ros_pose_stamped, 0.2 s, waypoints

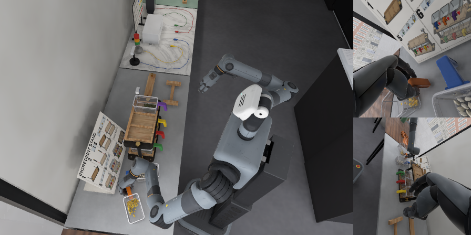R 330 -398 380, 29 -11 -95, 33 94 0, 44, tips 16 16 124, 26 77 125, 6 77 124, -13 41 66. L 513 274 62, -22 21 -95, -69 -73 0, 22, tips 17 -23 124, 25 -62 125, 6 -60 125, -14 -61 122. Base. Camera 142 534 1462, 20 -51 -84, -90 -43 5
right_pose: {position: {x: 0.3298, y: -0.3982, z: 0.3802}, orientation: {x: 0.167, y: 0.973, z: -0.028, w: 0.155}}
right_gripper: {position: 0.0441}
right_thumb: {thumb_x: 0.0164, thumb_y: 0.0161, thumb_z: 0.1238}
right_index: {index_x: 0.0262, index_y: 0.0767, index_z: 0.1250}
right_middle: {middle_x: 0.0056, middle_y: 0.0768, middle_z: 0.1245}
right_ring: {ring_x: -0.0131, ring_y: 0.0405, ring_z: 0.0664}
left_pose: {position: {x: 0.5127, y: 0.2745, z: 0.0621}, orientation: {x: -0.919, y: 0.364, z: 0.141, w: 0.059}}
left_gripper: {position: 0.0216}
left_thumb: {thumb_x: 0.0168, thumb_y: -0.0232, thumb_z: 0.1238}
left_index: {index_x: 0.0249, index_y: -0.0623, index_z: 0.1250}
left_middle: {middle_x: 0.0056, middle_y: -0.0602, middle_z: 0.1252}
left_ring: {ring_x: -0.0138, ring_y: -0.0606, ring_z: 0.1215}
base: {forward: 0.0000, left: 0.0000, turn_left: 0.000}

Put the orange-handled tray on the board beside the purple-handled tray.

right_gripper: {position: 0.0440}
right_thumb: {thumb_x: 0.0165, thumb_y: 0.0162, thumb_z: 0.1238}
right_ring: {ring_x: -0.0132, ring_y: 0.0405, ring_z: 0.0661}
left_pose: {position: {x: 0.5124, y: 0.2742, z: 0.0618}, orientation: {x: -0.919, y: 0.364, z: 0.141, w: 0.059}}
left_gripper: {position: 0.0031}
left_thumb: {thumb_x: 0.0199, thumb_y: -0.0570, thumb_z: 0.1118}
left_index: {index_x: 0.0233, index_y: -0.0428, index_z: 0.1178}
left_middle: {middle_x: 0.0056, middle_y: -0.0532, middle_z: 0.1213}
left_ring: {ring_x: -0.0138, ring_y: -0.0561, ring_z: 0.1193}
